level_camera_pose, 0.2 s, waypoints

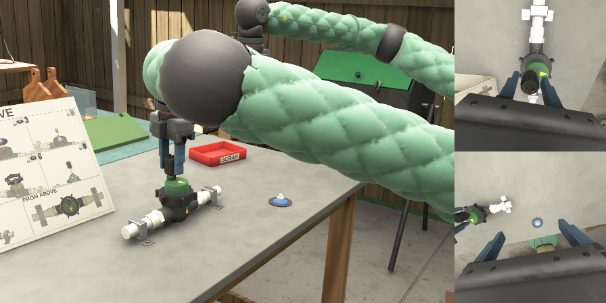R 63 243 1249, 0 100 0, 61 0 79, 110. L -117 378 1082, 0 100 0, 67 0 -74, 45. Camera 511, 1 30 95, 100 -3 0
R516561562500600500561500579110 L471594520500600500567500426045

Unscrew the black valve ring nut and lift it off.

R516561562500600500562500579110 L471595521500600500530500404045
